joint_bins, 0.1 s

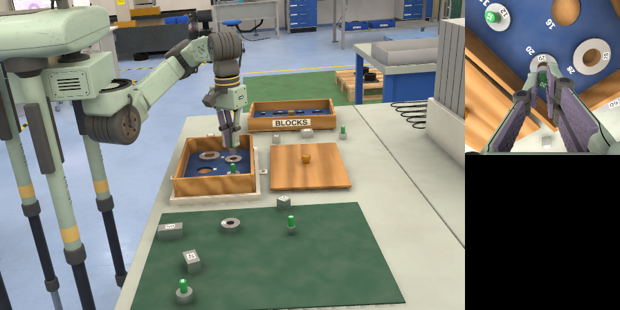R joints -67 104 63 131 61 100 60, 541 -15 932, 1 0 -100, -76 64 0, 10. Torso joints 577. Base. Camera 604 -1160 1357, -5 92 -38, 100 3 -8

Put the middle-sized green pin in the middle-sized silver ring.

127 128 128 129 128 128 128 16 128 128 128 128
